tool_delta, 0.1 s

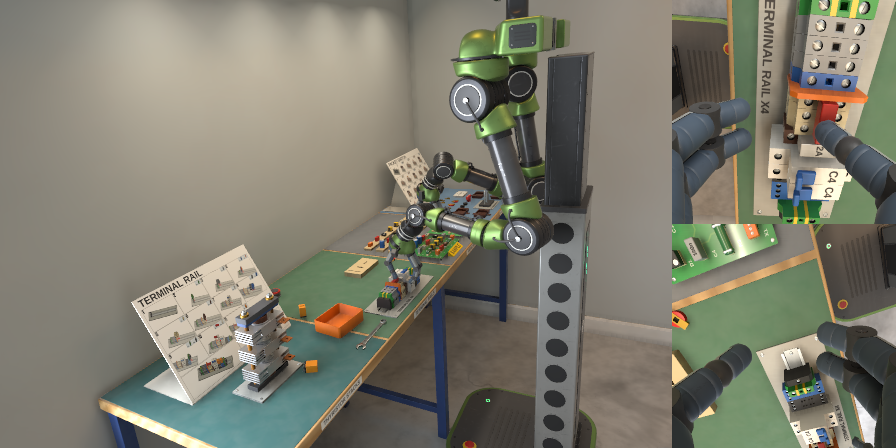R 291 596 1760, 0 100 0, 71 0 -71, 45, tips 0 -31 146, 12 31 147, -12 30 147. L 157 694 1515, -1 100 1, -86 -2 52, 44, tips 0 30 145, 12 -31 146, -12 -30 146. Base. Camera 779, -3 31 95, 99 10 0

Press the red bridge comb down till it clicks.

R500500500500500500500t500500500i500501500m500499500 L500495514502500500501t500501501i500500500m500500500 B500500500
